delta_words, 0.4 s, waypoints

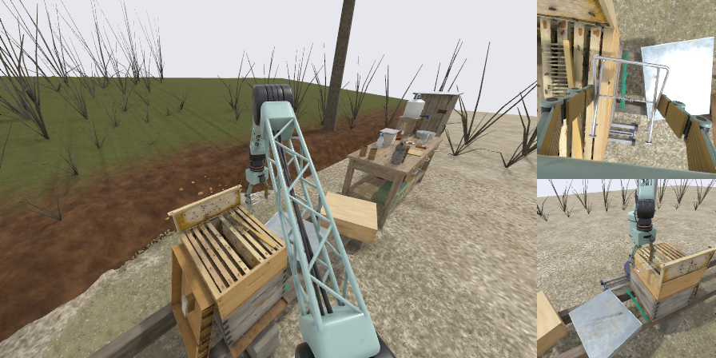R -69 709 973, 0 100 0, 75 0 66, 130. Base. Camera 1736, 0 49 87, 100 0 0

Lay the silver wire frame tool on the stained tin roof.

R up 1 tipaway 0 close 8 B501387501
